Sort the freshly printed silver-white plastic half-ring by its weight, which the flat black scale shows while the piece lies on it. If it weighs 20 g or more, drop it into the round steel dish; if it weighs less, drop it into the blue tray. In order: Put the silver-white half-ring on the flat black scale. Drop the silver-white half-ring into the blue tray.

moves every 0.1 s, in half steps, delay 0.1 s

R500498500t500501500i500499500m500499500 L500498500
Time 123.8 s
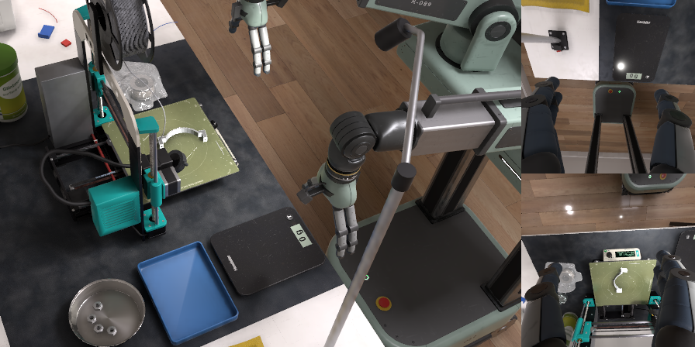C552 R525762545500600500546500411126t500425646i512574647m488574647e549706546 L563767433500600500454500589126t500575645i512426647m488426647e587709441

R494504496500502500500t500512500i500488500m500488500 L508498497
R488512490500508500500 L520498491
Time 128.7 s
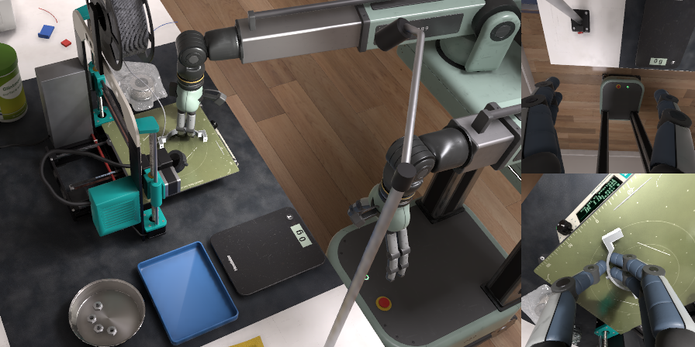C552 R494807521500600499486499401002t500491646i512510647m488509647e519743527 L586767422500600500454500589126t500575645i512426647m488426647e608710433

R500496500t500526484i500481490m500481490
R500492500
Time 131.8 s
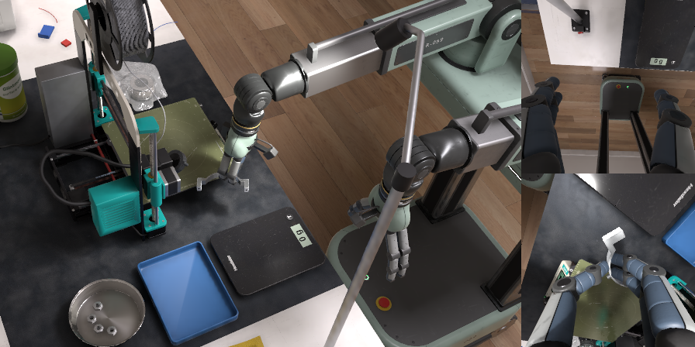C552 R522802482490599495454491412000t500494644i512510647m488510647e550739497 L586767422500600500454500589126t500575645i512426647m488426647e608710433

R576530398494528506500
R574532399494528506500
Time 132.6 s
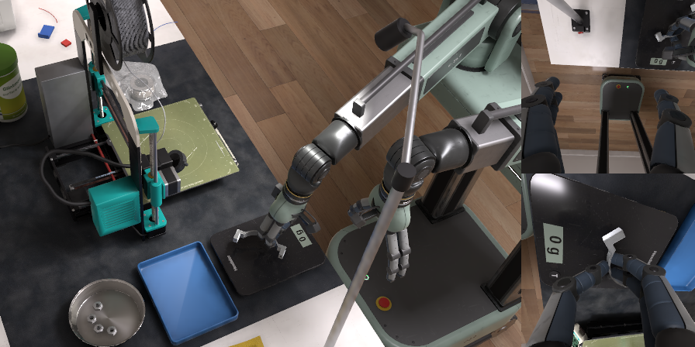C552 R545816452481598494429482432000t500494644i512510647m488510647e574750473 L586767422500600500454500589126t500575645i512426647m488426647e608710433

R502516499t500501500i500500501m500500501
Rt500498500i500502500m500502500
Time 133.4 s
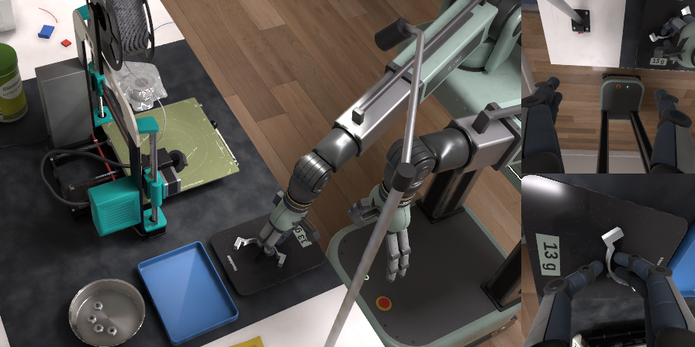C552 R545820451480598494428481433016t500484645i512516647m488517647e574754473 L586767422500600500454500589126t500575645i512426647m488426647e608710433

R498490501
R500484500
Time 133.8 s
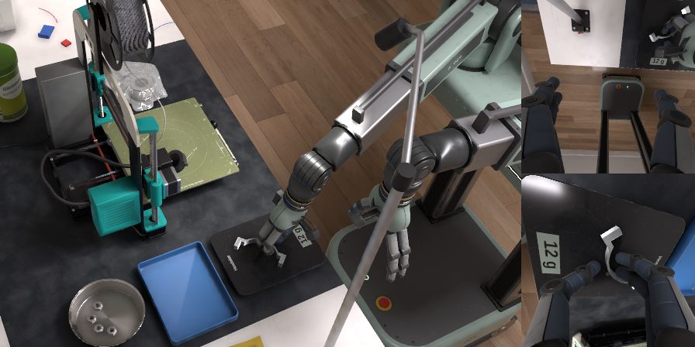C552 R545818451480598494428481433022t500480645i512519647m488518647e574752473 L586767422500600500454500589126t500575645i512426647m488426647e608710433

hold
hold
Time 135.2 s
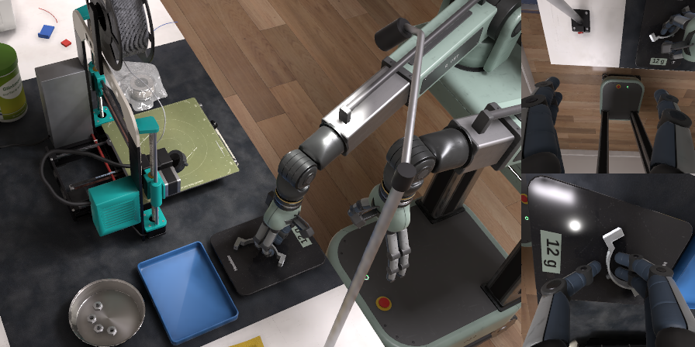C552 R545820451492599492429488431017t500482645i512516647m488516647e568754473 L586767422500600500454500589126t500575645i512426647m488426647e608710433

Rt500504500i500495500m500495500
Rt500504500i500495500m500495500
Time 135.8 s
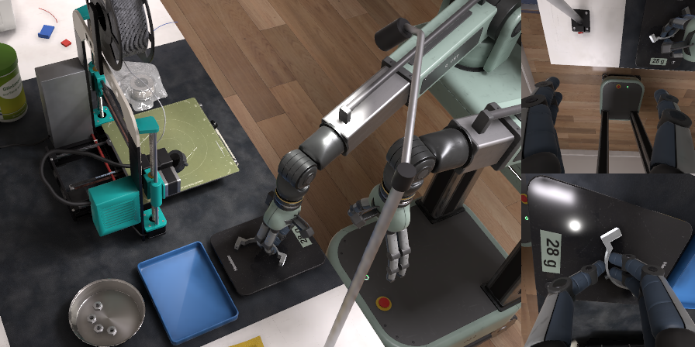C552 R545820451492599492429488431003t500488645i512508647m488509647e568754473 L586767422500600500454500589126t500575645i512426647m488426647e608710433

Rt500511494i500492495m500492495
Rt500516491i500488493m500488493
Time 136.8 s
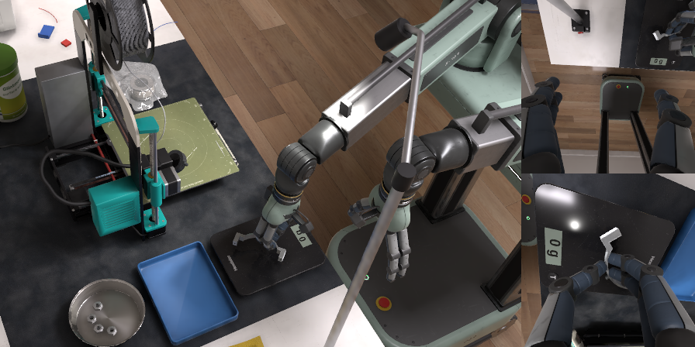C552 R543813450492599492429488431000t500490645i512507646m488507646e566748472 L586767422500600500454500589126t500575645i512426647m488426647e608710433

hold
hold
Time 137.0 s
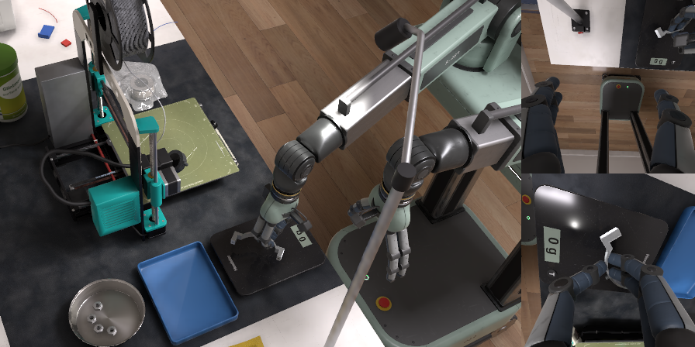C552 R542811449492599492429488431000t500490645i512507646m488507646e565746471 L586767422500600500454500589126t500575645i512426647m488426647e608710433

hold
R489498493496506501500
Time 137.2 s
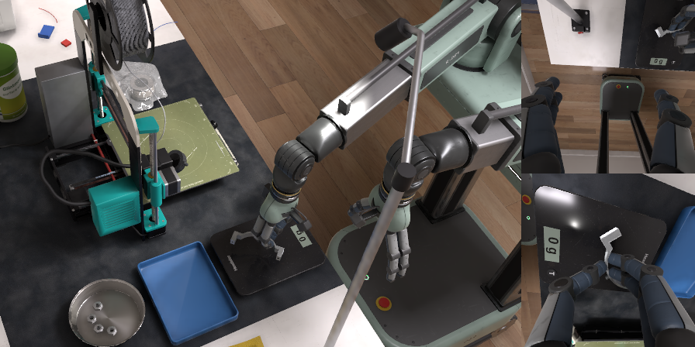C552 R542811449492599492429488431000t500490645i512507646m488507646e565746471 L586767422500600500454500589126t500575645i512426647m488426647e608710433

R478500485492514503500
R462500471486524507500
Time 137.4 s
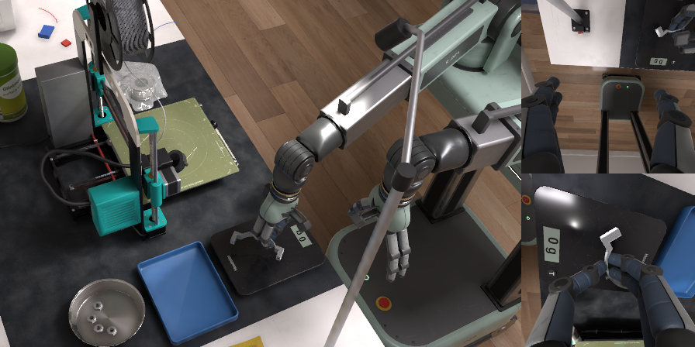C552 R542811449491599492428488431000t500490645i512507646m488507646e565746471 L586767422500600500454500589126t500575645i512426647m488426647e608710433

R450500463482530509500
R443498454479536512500
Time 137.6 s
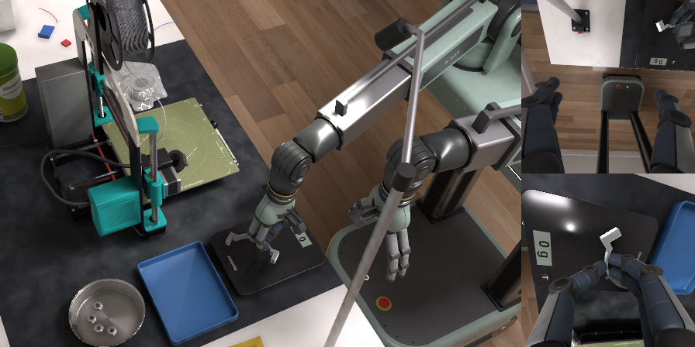C552 R539811447489599489424485436000t500490645i512507646m488507646e563747471 L586767422500600500454500589126t500575645i512426647m488426647e608710433

R441498453477538513500
R440498451477538513500
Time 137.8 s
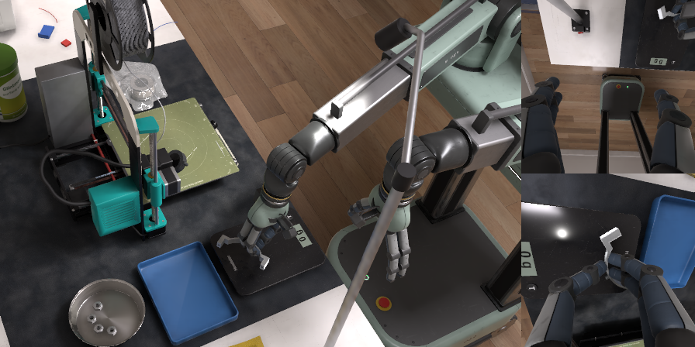C552 R533811443485598484419478446000t500490645i512507646m488507646e561747469 L586767422500600500454500589126t500575645i512426647m488426647e608710433

R440498451477536513500
R438500452477536513500
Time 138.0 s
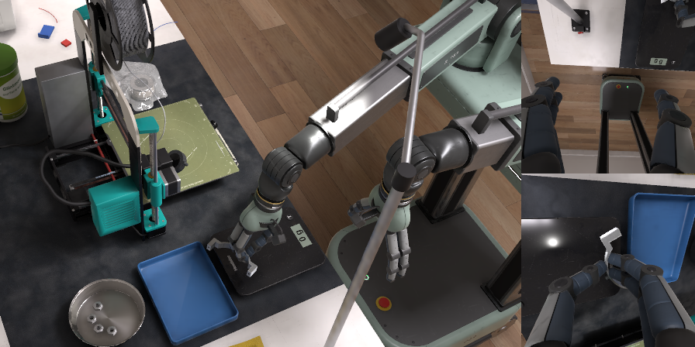C552 R528811438479596479414472458000t500490645i512507646m488507646e559748468 L586767422500600500454500589126t500575645i512426647m488426647e608710433

R440500451475538513500
R441500453475538513500
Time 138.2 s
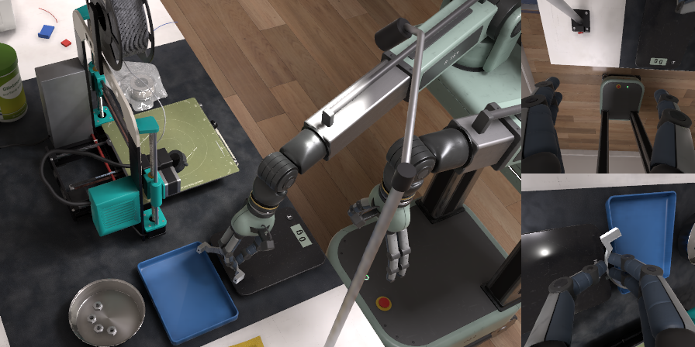C552 R522811434473593476411466470000t500490645i512507646m488507646e557750465 L586767422500600500454500589126t500575645i512426647m488426647e608710433

R441498453477538513500
R441500453477536513500
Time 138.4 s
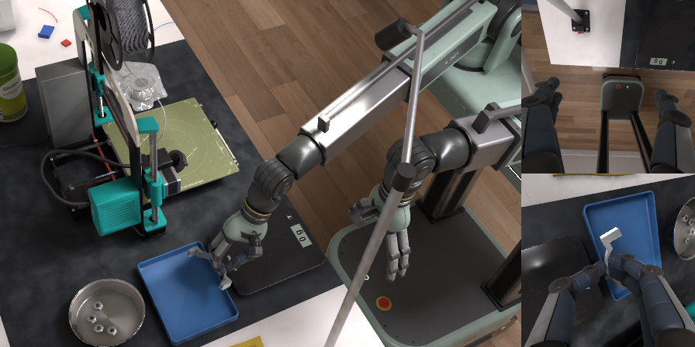C552 R517811429466590472409461483000t500490645i512507646m488507646e555752463 L586767422500600500454500589126t500575645i512426647m488426647e608710433

R445506454477536513500
R460528465477536513500
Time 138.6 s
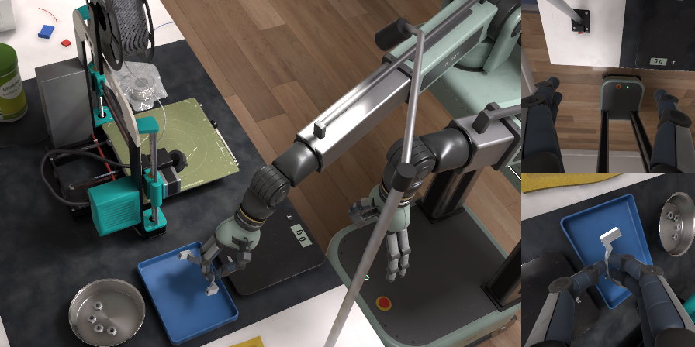C552 R510811424458586470410456500000t500490645i512507646m488507646e553755459 L586767422500600500454500589126t500575645i512426647m488426647e608710433

R477546478479534512500
R490550491486522509500
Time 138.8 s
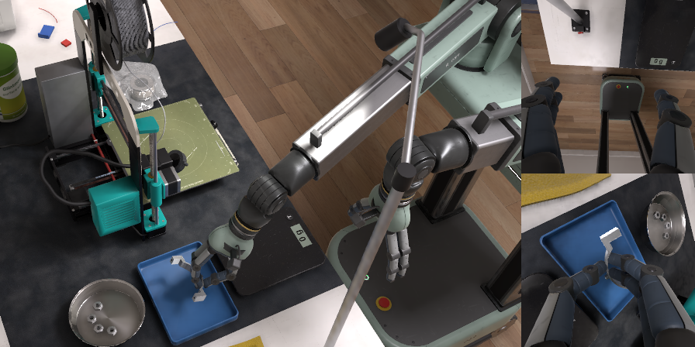C552 R507813421453583469412454509000t500490645i512507646m488507646e553757457 L586767422500600500454500589126t500575645i512426647m488426647e608710433

R497540497493512505500t500511495i500491496m500490496
R500522500t500504499i500497499m500497499
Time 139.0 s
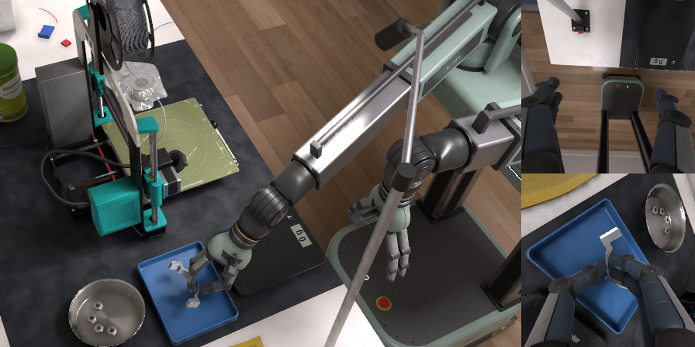C552 R505818420448580469414452519000t500490645i512507646m488507646e554762456 L586767422500600500454500589126t500575645i512426647m488426647e608710433

Rt500499500i500501500m500501500
Rt500497500i500503500m500503500
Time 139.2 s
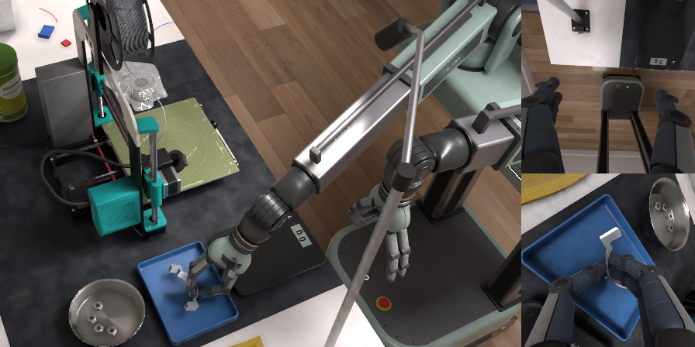C552 R505821420447579470415452521000t500490645i512507647m488508647e555765456 L586767422500600500454500589126t500575645i512426647m488426647e608710433

Rt500495500i500505500m500505500
Rt500490500i500512500m500511500
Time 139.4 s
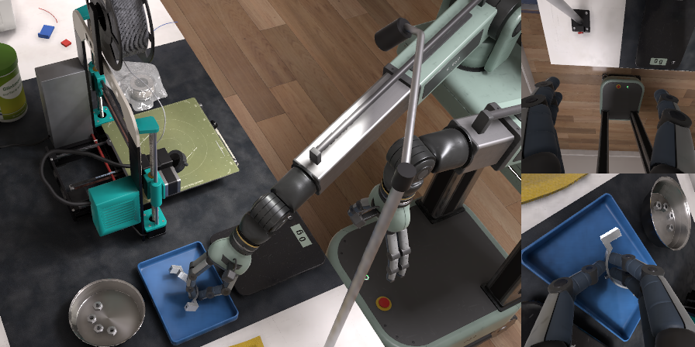C552 R505821420447579470415452522004t500488645i512509647m488509647e555765456 L586767422500600500454500589126t500575645i512426647m488426647e608710433

Rt500492500i500510500m500509500
Rt500496500i500506500
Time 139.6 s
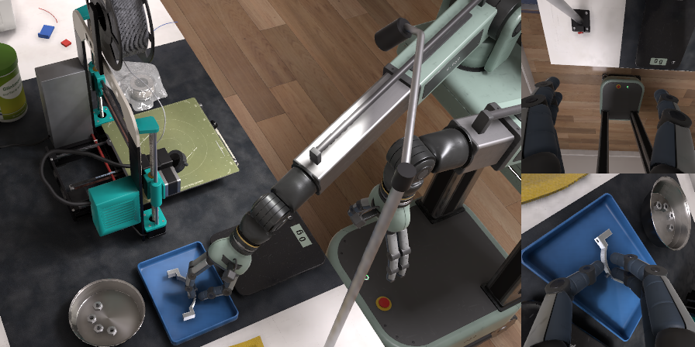C552 R505821420447579470415452522012t500484645i512513647m488513647e555765456 L586767422500600500454500589126t500575645i512426647m488426647e608710433

Ri500502500
hold
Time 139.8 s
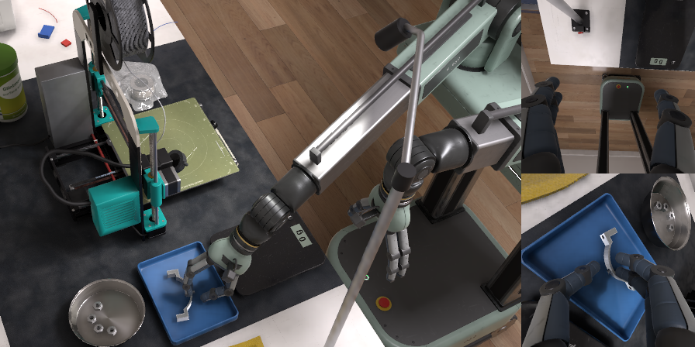C552 R505821420447579470415452522022t500480645i512519647m488518647e555765456 L586767422500600500454500589126t500575645i512426647m488426647e608710433

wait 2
R500488500t500497500i500503500m500503500
R501472502
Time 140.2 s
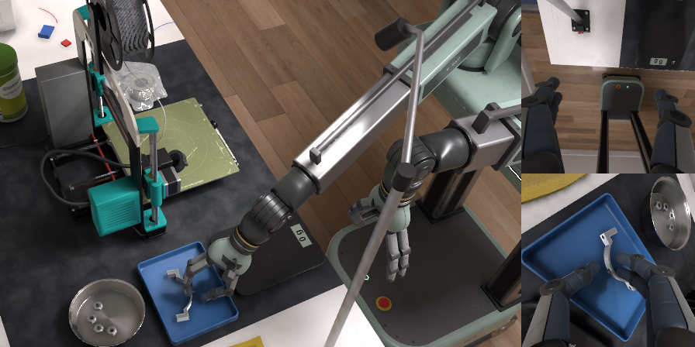C552 R505821420447579470415452522022t500480645i512519647m488519647e555765456 L586767422500600500454500589126t500575645i512426647m488426647e608710433

R501444502
R504422505t500495500i500506500m500505500
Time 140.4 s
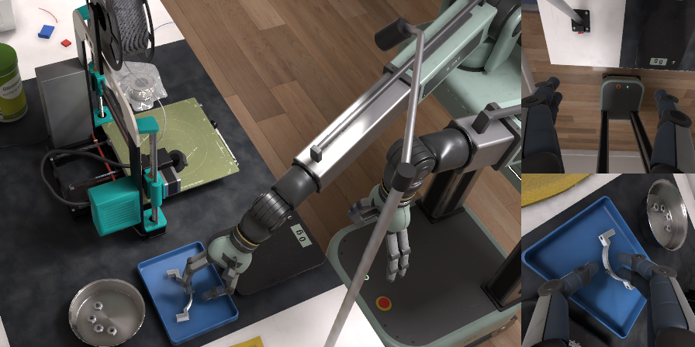C552 R505818420447579470415452522027t500478645i512521647m488521647e555764456 L586767422500600500454500589126t500575645i512426647m488426647e608710433

R515404514t500483500i500517500m500517500
R525398523t500472500i500528500m500528500
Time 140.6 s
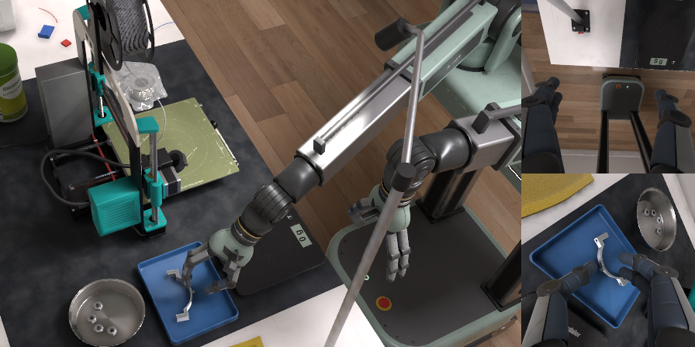C552 R506811421447579470415452522032t500475645i512524647m488524647e555759456 L586767422500600500454500589126t500575645i512426647m488426647e608710433

R535400532t500465500i500535500m500535500
R537410533t500463499i500538499m500538499
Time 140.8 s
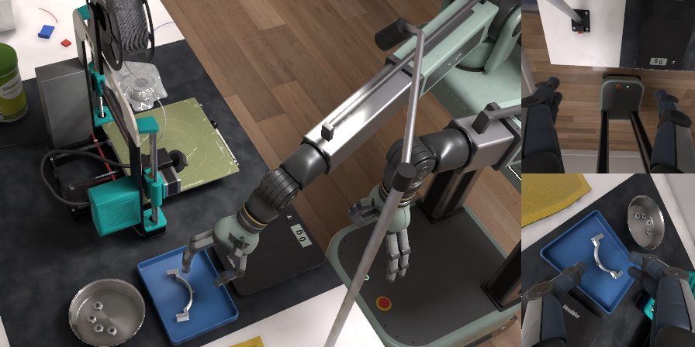C552 R508802423447579470415452522067t500457646i512541648m488541647e557751458 L586767422500600500454500589126t500575645i512426647m488426647e608710433

R532430529t500476500i500527499
R522452520
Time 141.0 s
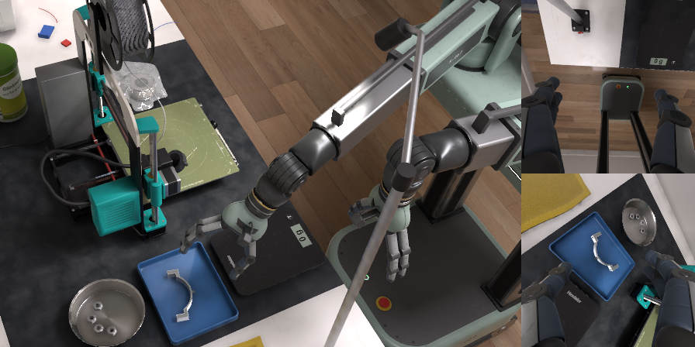C552 R512794426447579469415452522114t500434646i512565648m488565648e561744461 L586767422500600500454500589126t500575645i512426647m488426647e608710433

R512474510t500494499
Rt500497500
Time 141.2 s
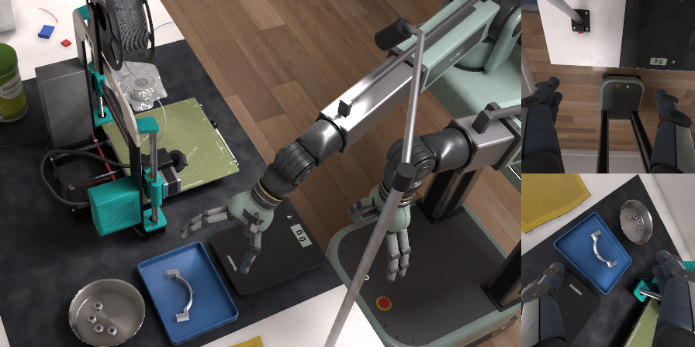C552 R513790427447579469415452522126t500427646i512574647m488573647e563740464 L586767422500600500454500589126t500575645i512426647m488426647e608710433

Rm500501500
hold
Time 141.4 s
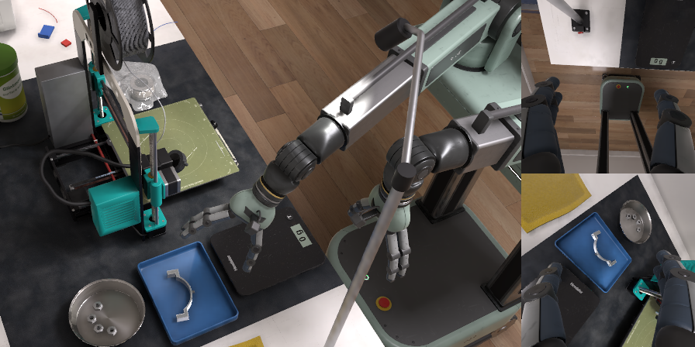C552 R514789428447579470415452522126t500425646i512574647m488573646e564738464 L586767422500600500454500589126t500575645i512426647m488426647e608710433

hold
hold
hold
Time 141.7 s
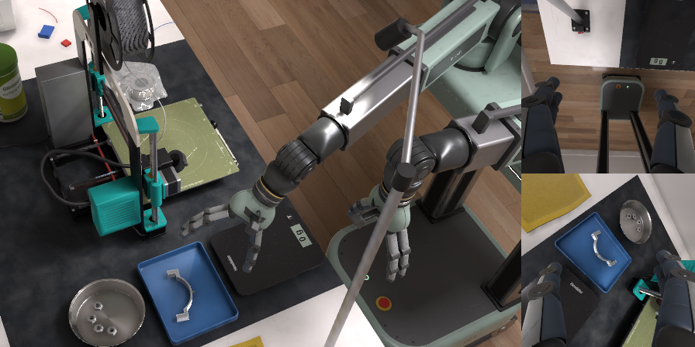C552 R514790428447579470415452522126t500425646i512574647m488574646e564738464 L586767422500600500454500589126t500575645i512426647m488426647e608710433

hold
hold
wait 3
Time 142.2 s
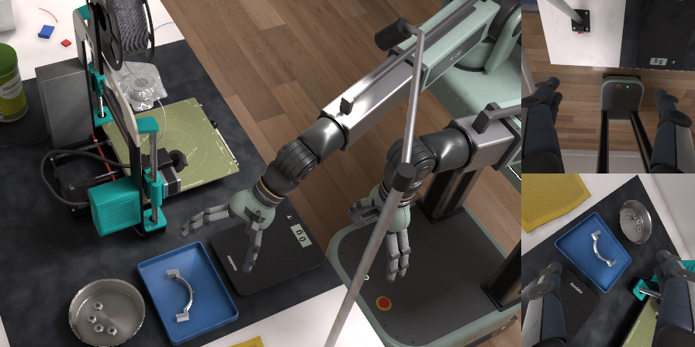C552 R514790428447579470415452522126t500425646i512574647m488574646e564739464 L586767422500600500454500589126t500575645i512426647m488426647e608710433

hold
hold
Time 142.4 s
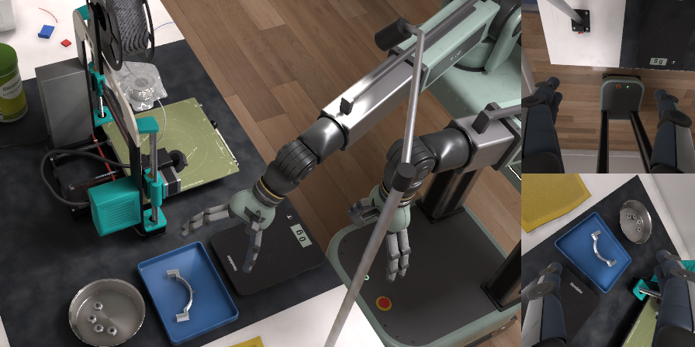C552 R514790428447579470415452522126t500425646i512574647m488574646e564739464 L586767422500600500454500589126t500575645i512426647m488426647e608710433

hold
hold
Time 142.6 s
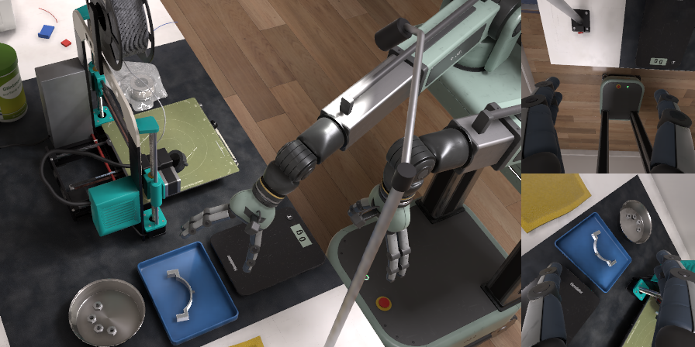C552 R514790428447579470415452522126t500425646i512574647m488574646e564739464 L586767422500600500454500589126t500575645i512426647m488426647e608710433

hold
hold
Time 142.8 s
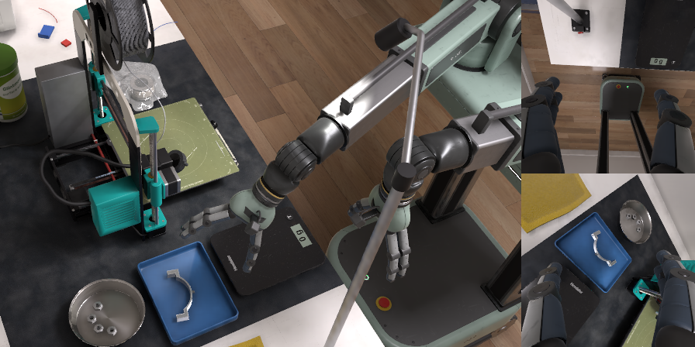C552 R514790428447579470415452522126t500425646i512574647m488574646e564739464 L586767422500600500454500589126t500575645i512426647m488426647e608710433

done
